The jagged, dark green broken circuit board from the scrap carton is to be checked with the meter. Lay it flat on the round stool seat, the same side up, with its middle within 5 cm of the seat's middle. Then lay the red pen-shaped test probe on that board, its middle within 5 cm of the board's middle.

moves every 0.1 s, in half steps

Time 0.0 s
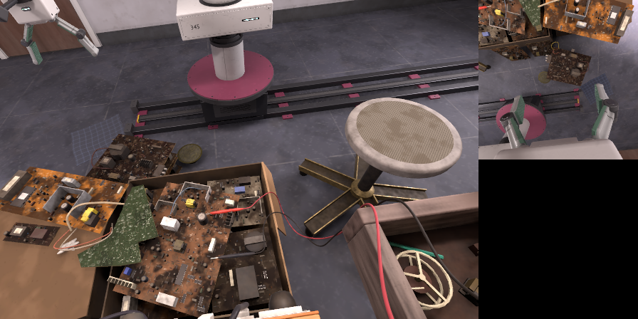C552 R383575397500600500401500487126e444451485

hold
R502500500
R504500500 B500498500
R510500502 B500496500
R514500502 B500493500
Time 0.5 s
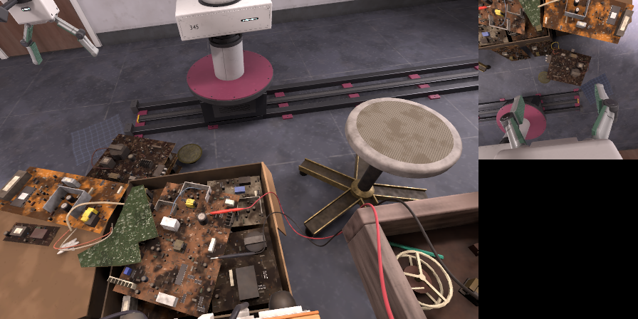C552 R382575397500600500401500487126e443451485

R520500502 B500492500
R522500502 B500490500
R526500504 B500489500
R528500504 B499487500
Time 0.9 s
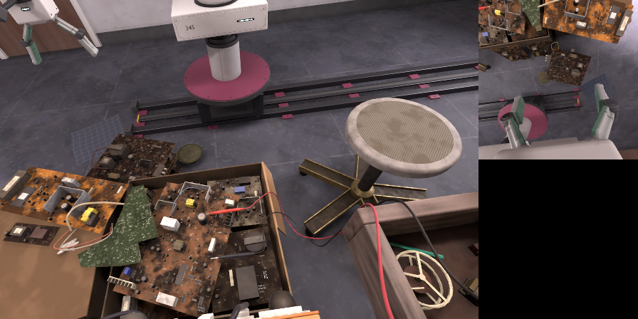C552 R382575397500600500401500487126e441450486

R532500504 B499486500
R534500504 B500485500
R536500504 B500485499
R538500504 B500485499
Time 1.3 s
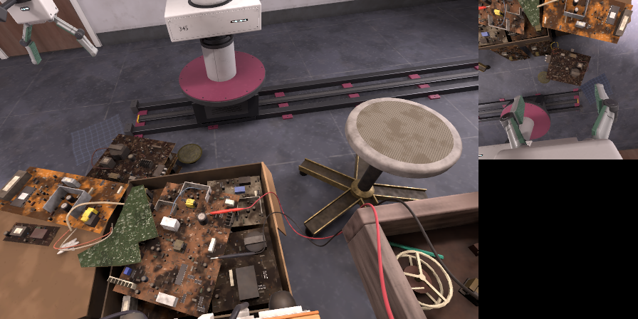C552 R382575397500600500401500487126e438448487

R538500504 B500485500
R536500504 B500484500
R536500504 B500485500
R534500504 B499486500
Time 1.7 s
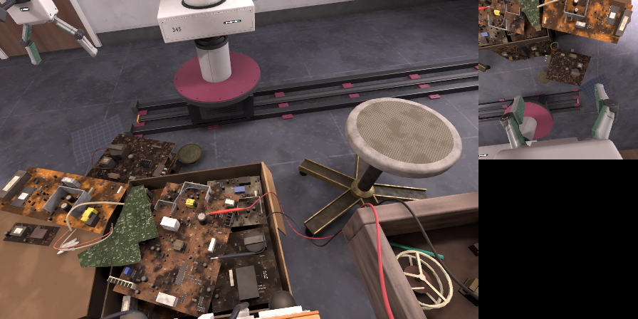C552 R382575397500600500401500487126e434447487

R534500504 B499487500
R528500504 B500488500
R526500502 B500489500
R522498504 B500491500
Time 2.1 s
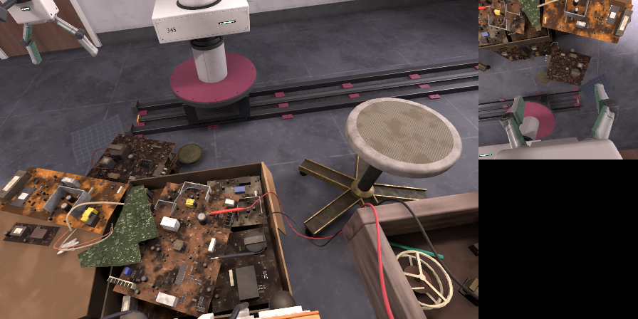C552 R382575397500600500401500487126e431446488

R518500502 B500493500
R514500502 B500495500
R508500500 B500497500
hold
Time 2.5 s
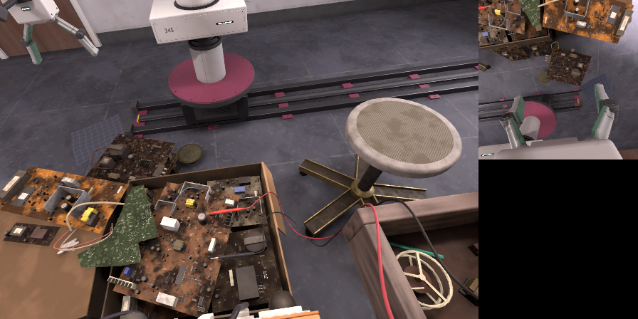C552 R382575397500600500401500487126e430445489

R502500500
hold
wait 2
R504508488500500500478
R512520472
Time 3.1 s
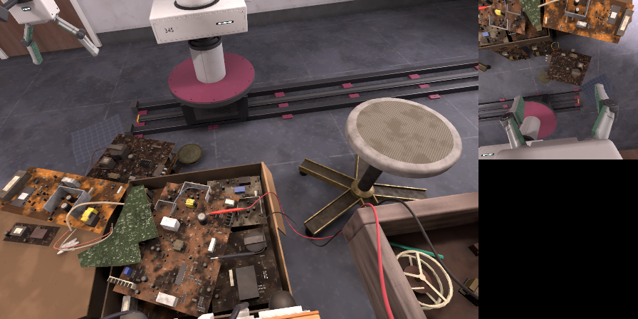C552 R383575397500600500401500487126e429445488

R520534450
R528546434500498500500
R531558418
R535564408
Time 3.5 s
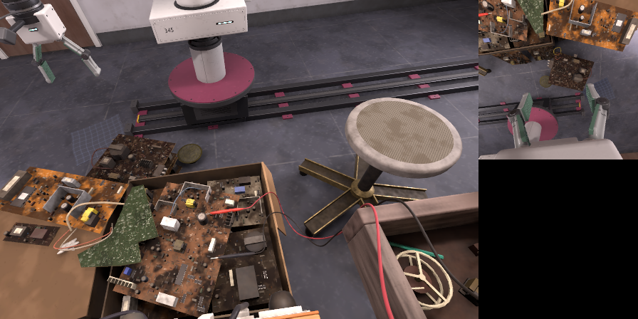C552 R387583385500600500401500486104e428451477

R537566404500498500500
R539566404
R539566404
R537566406498498500500
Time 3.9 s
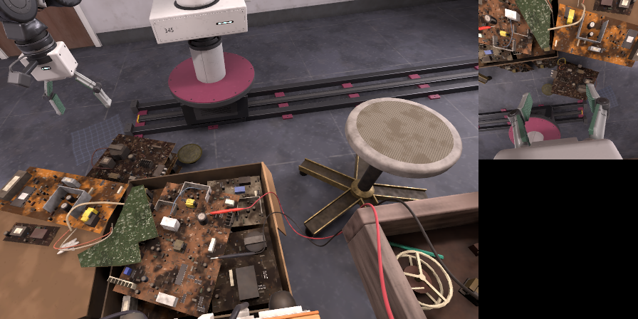C552 R394595368500600501401500485104e427462461

R537566404
R537564404
R537566404500498498500
R537568408
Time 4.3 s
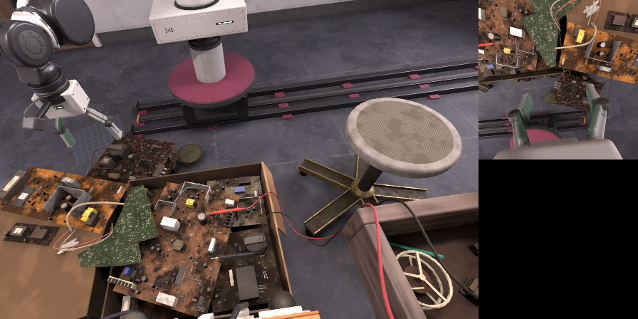C552 R401608350500600501401500484104e428475447

R537574410498498500500
R535578414498498500500
R531586420
R527590428
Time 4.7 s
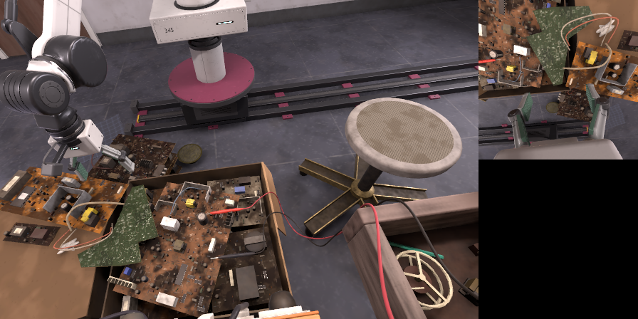C552 R408622334500600501401500483104e430493434

R526588438
R520580450
R512562466
R508542478
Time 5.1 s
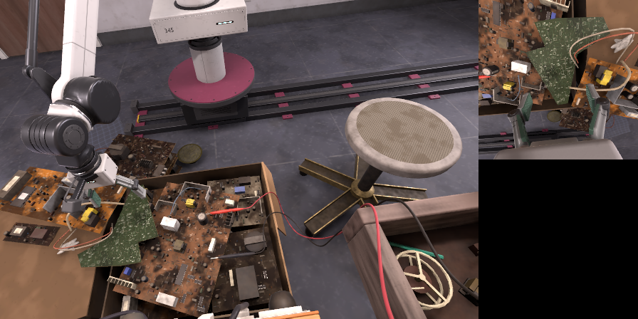C552 R412637324500600501401500483104e431509427

R506522490
hold
hold
hold
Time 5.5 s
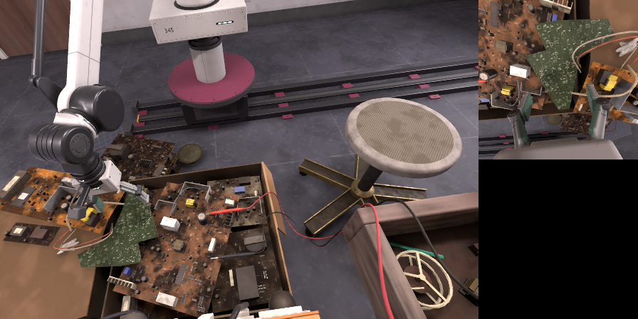C552 R412640323500600500401500483104e431512425

R500514502
R498528502
R498544504
R498552504
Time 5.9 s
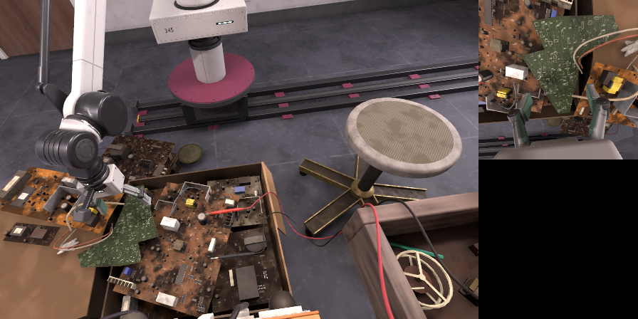C552 R412645323500600500401500483104e431514425

R500556502
R500554500
R500546500
R500536500
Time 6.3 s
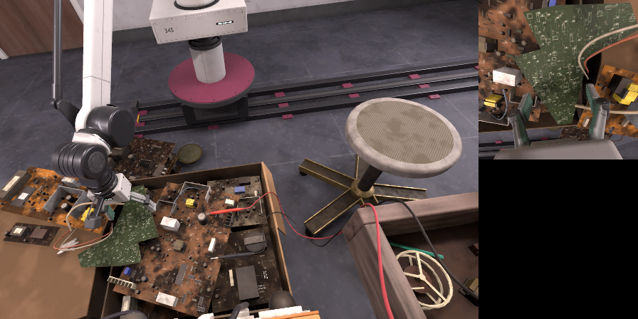C552 R412655324500600500401500483104e431522423

R500526500
R500516500
R500510500
R500504500
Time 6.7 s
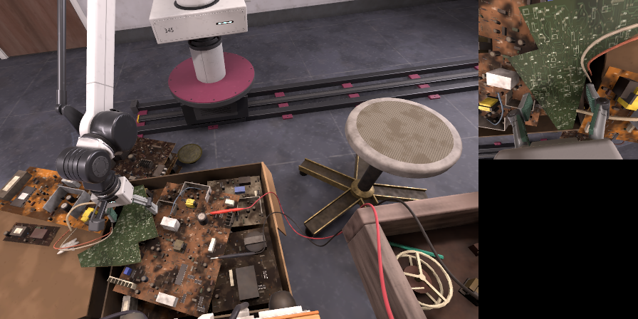C552 R412658324500600500401500483104e430525422

hold
R500500500500500502460
R500500500500500502460
R500500500500500500460
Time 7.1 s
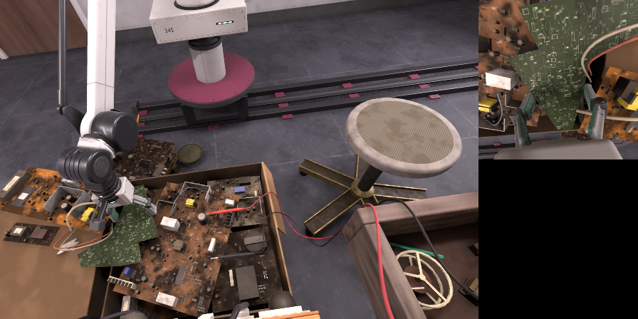C552 R412658324500600500401500483097e431525422

R500500500500500500490
R500500500500500500490
R500500500500500500490
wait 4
R512496500
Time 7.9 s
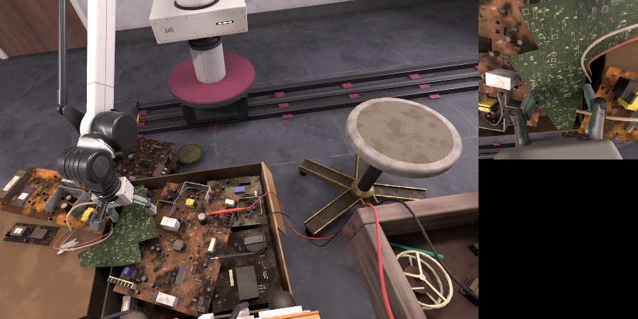C552 R412658324500600500401500483096e431525422

R524490498
R538482492
R546476486
R556474478
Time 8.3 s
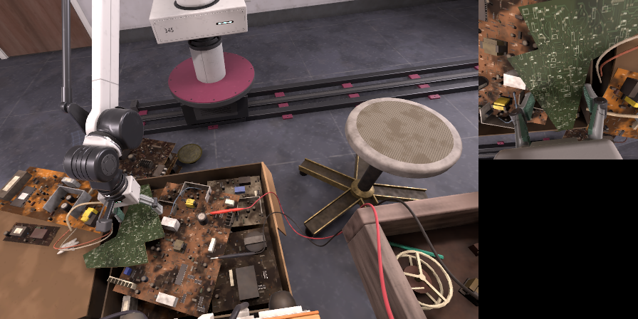C552 R419654322500600500401500483096e434523422

R566470474
R570454484
R574436501
R582424517
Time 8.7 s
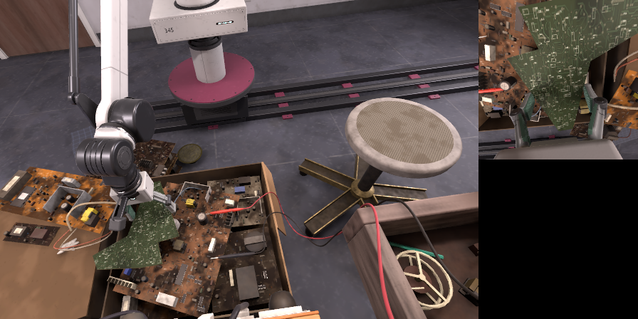C552 R432645320500600500401500483096e440518422

R594424527
R608436533
R616452537
R620462539
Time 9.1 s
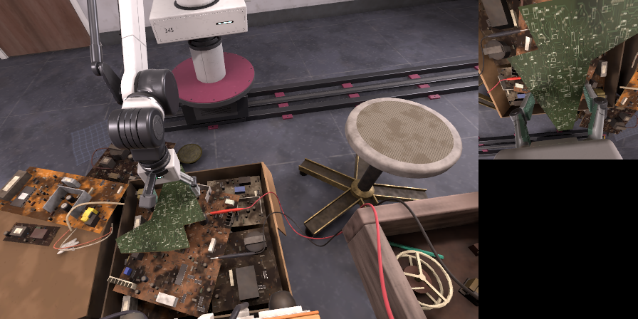C552 R452634326499600500401499483096e450503427

R622466541
R622466541
R622468541
R622466539
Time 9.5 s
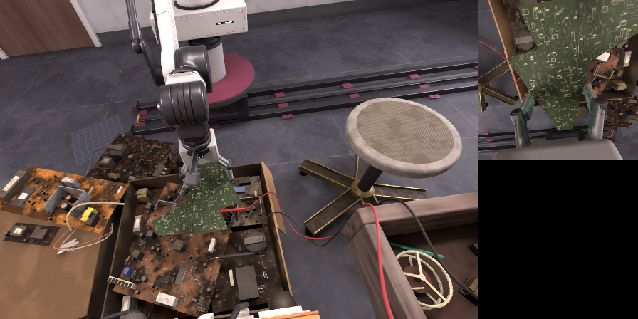C552 R475628334499600500401499483096e461495431

R622466539
R624468539
R624470541498498498500
R624474541
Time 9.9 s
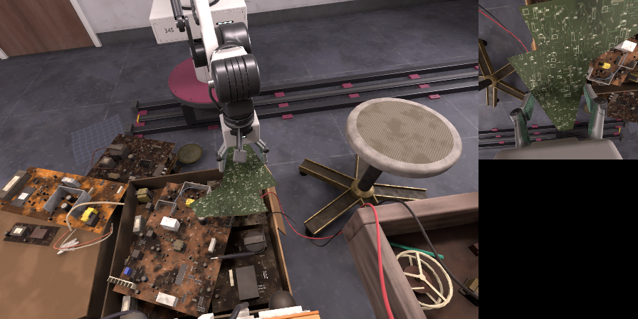C552 R497622341500600499402500482096e472489437

R624476541
R624478541
R624480541
R626482541
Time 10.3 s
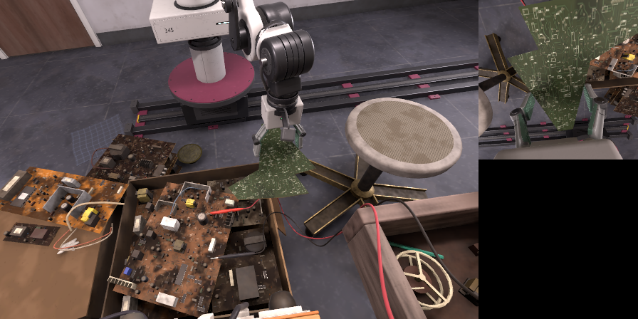C552 R517619348500600499402500482096e483485442

R626486541
R626488541
R626490541
R626492541
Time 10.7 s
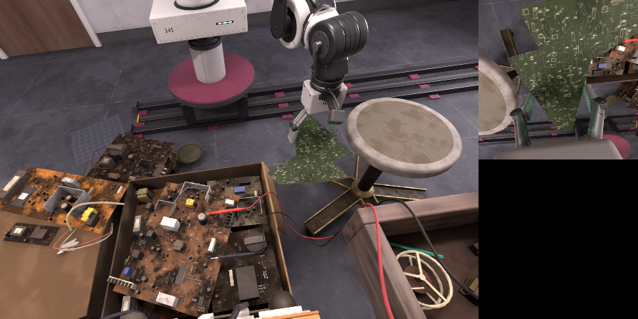C552 R543616357500600499402500482096e494486447

R626496541
R626498541
R626500541
R626500541
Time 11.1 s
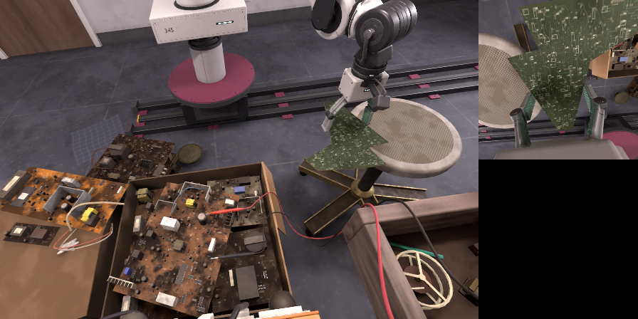C552 R567616364500600499402500482096e505489451

R626502541
R626502543
R626502541
R626504541
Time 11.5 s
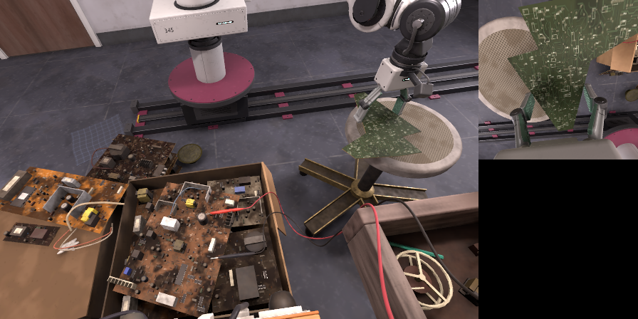C552 R590616372500600499402500482096e515495455

R624510541
R616516539
R602520533
R576520525
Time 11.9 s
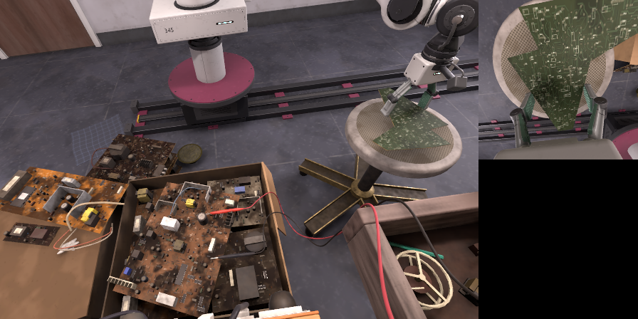C552 R609619378500600499402500482096e526506458

R552516516
R526510510
hold
hold
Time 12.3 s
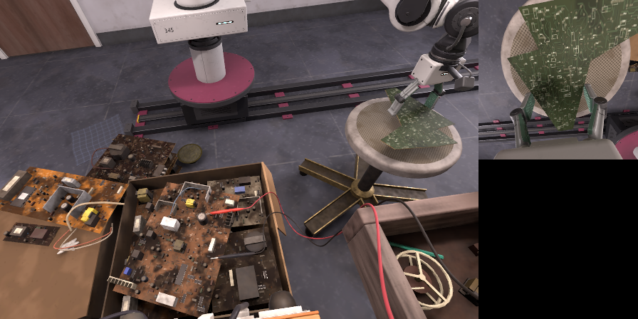C552 R615621381500600499402500482096e529510459

hold
R504510498
R506522498502500500500
R508534496
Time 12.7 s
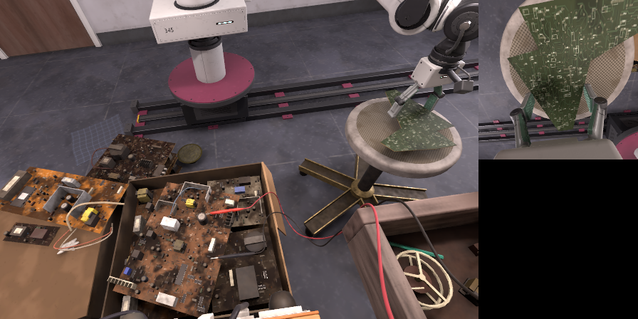C552 R616623380500600500402500482096e530512459

R508536496
R506534498
R504530500500500502500
R502520500
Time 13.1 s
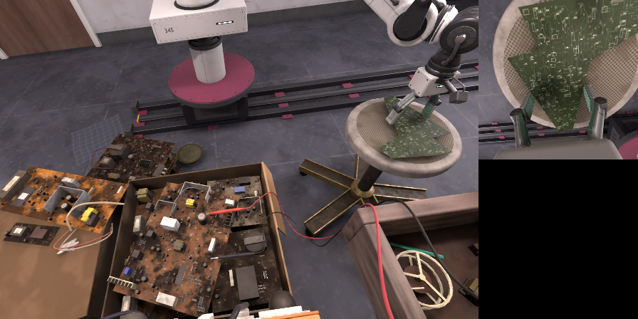C552 R617629380500600500402500482096e531518458

R502514500
R500506500
R500502500500500500511
hold
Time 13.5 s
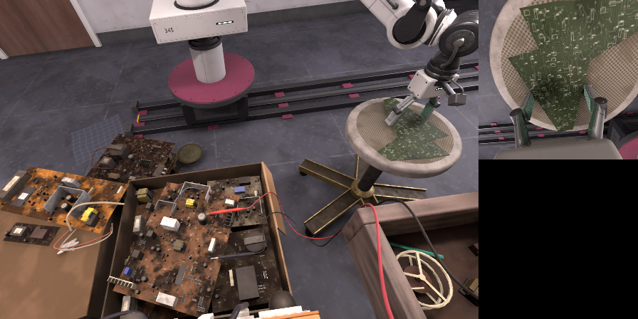C552 R617631380500600500402500482097e531520457

hold
hold
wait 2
R500484500
R498464498
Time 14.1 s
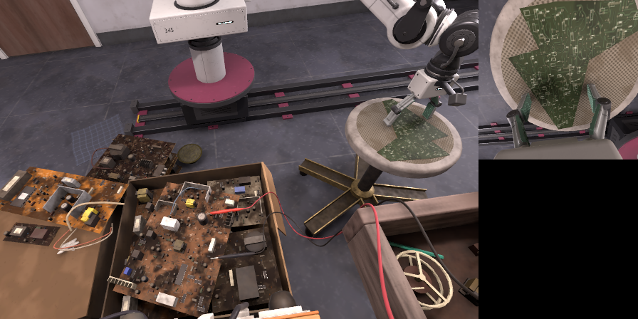C552 R617630380499600500402499482108e531519457

R484440494500498500500
R466430486500494500500
R434442474500484500500
R406466465500474500500
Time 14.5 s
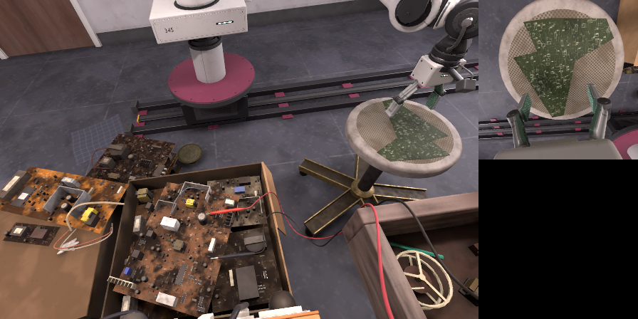C552 R611619378499600500402499478108e527509458

R388488459500470500500
R382498457500472500460
R390504459500472500460
R400506463500468500460
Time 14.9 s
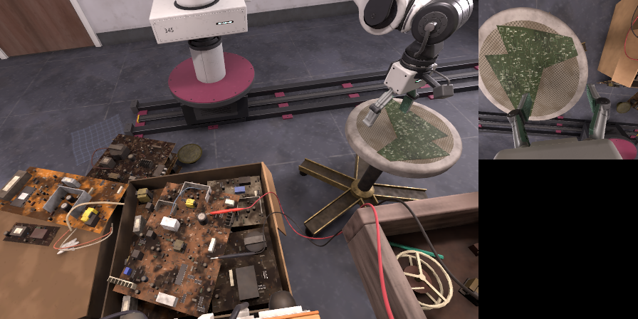C552 R593617371500600500407500463106e517499454

R400510463502464502460
R394512461500462502460
R388516457500460502460
R384516457500460500469
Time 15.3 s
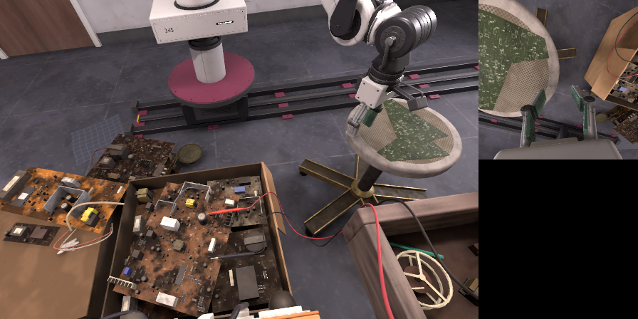C552 R572620363500600500420500440047e509495450

R382518455500460500500
R382518455500460502500
R382518455500460502500
R380518455500460502500
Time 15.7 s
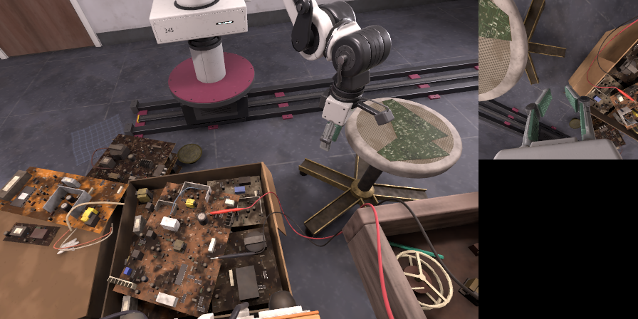C552 R550623354500600500438500421030e499494444

R380516455500462500500
R382516457500462500500
R382518457500460502500
R382518455500460502500
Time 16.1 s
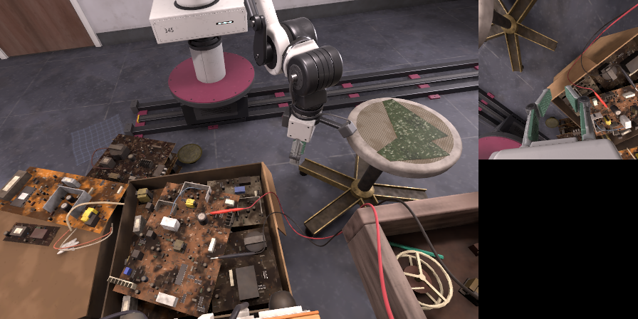C552 R531626347500600500457500410030e489494439

R382518455500460502500
R382518455500460500500
R392518461500458500500
R402520465500460500500
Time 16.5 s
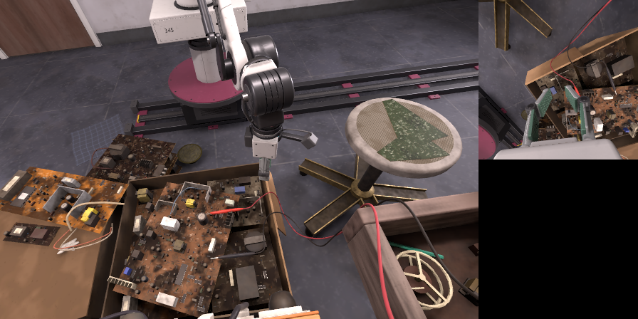C552 R506630338500600500485500401030e478497434

R416524469498462502500
R420532469498468502500
R418548469500478500500
R412562467500488500500
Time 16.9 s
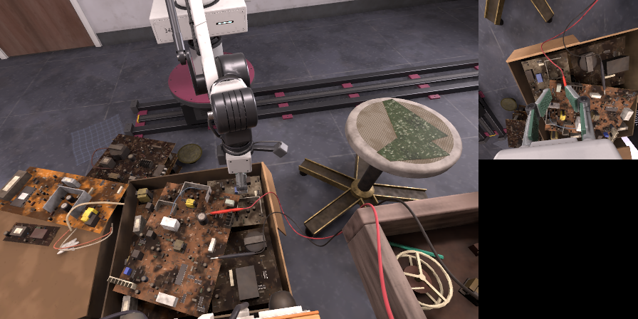C552 R493634332500600500505500400030e471502429

R418572469500494500500
R432570474500496500500
R452558482500496502500
R470542488
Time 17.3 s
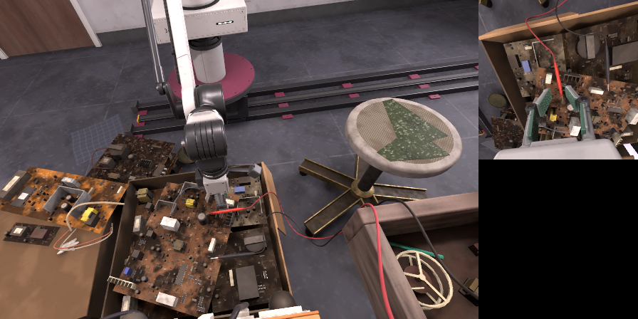C552 R479647327500600500509500400030e465513424

R486524494
R494510498
hold
hold
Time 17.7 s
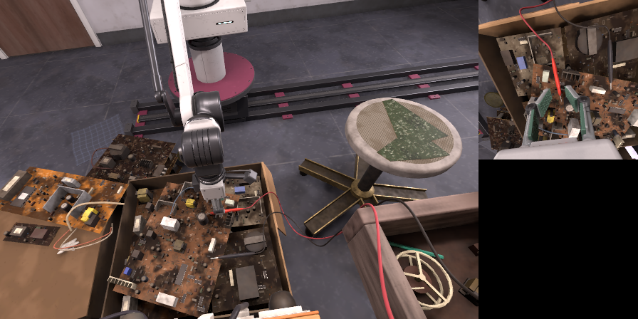C552 R476651326499600500510500401030e464516423

hold
R500514500500498498500
R500528502
R498542502
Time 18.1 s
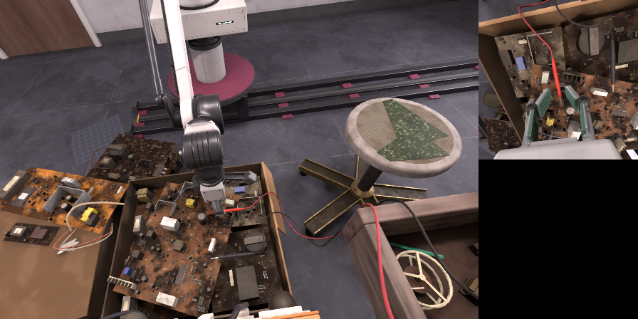C552 R476654326500600500511500401030e464517423

R498546502500498500500
R498544502
R500536502500498500500
R500526500
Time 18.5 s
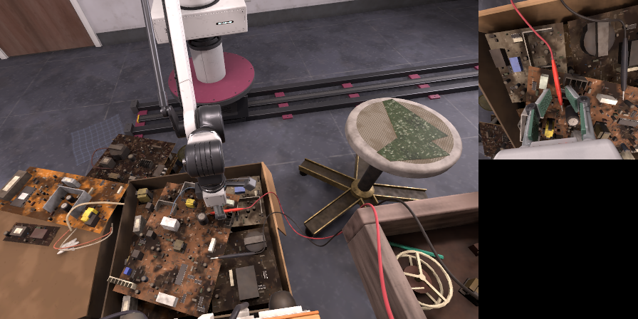C552 R476661326500600500512500401030e464523421

R500516500
hold
hold
R500502500500500500470
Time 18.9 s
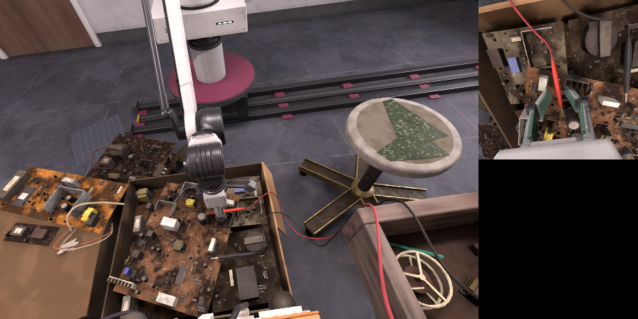C552 R476663326500600500512500401030e464525421

hold
hold
hold
hold
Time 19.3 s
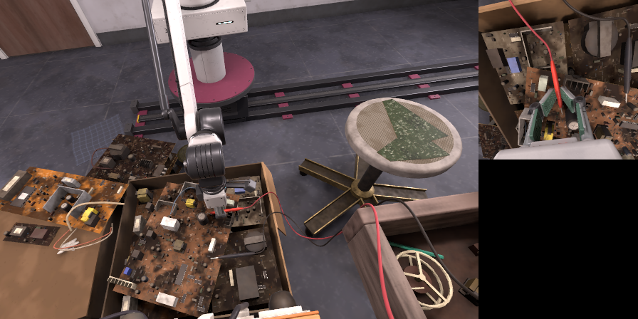C552 R476663326500600500512500401010e464525421

hold
hold
hold
hold
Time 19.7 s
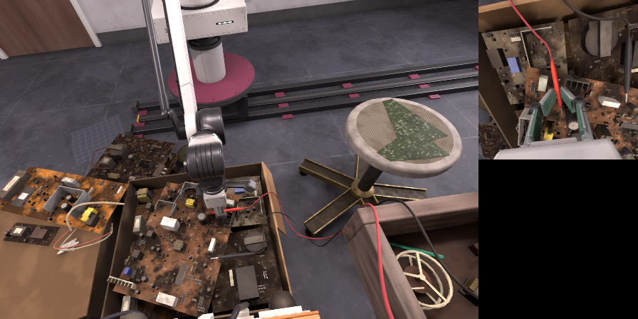C552 R476663326500600500512500401009e464525421

hold
R500484500
R500462500
R504432502
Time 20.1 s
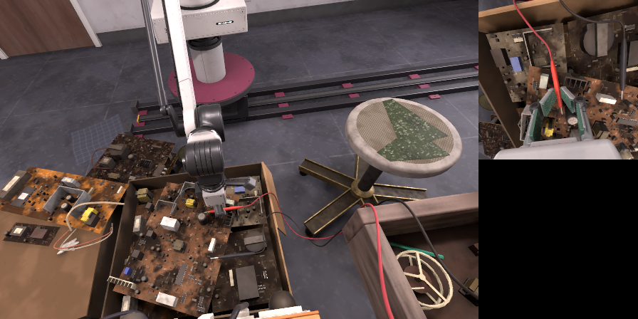C552 R476659326500600500512500401009e464523421

R510412504
R530404510500506500500
R550412516500516500500
R574426525500526500500
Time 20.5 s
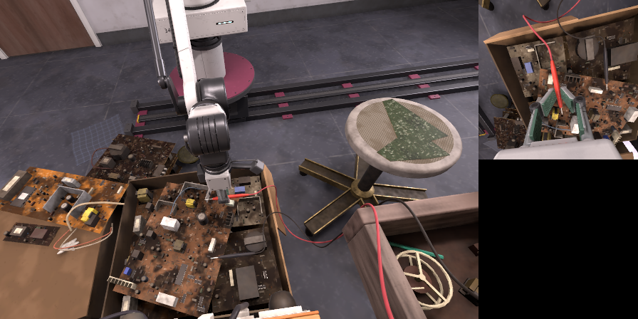C552 R482642329500600500506500400009e466509426

R590436531500534500500
R602442533500536500500
R608444535500536500500
R610446535500536498500
